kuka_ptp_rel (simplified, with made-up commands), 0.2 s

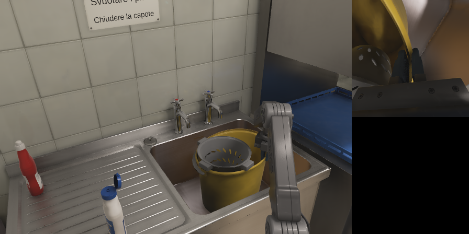R joints 32 46 80 1 53 -155, 421 -317 283, 1 0 -100, -84 -54 -1, 9. Camera -319 418 1038, 81 -35 -48, -42 -91 -5

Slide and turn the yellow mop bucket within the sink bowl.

PTP_REL {A1 -1.29, A2 -3.16, A3 6.04, A4 0.10, A5 -3.03, A6 6.70}
GRIP(0.0)
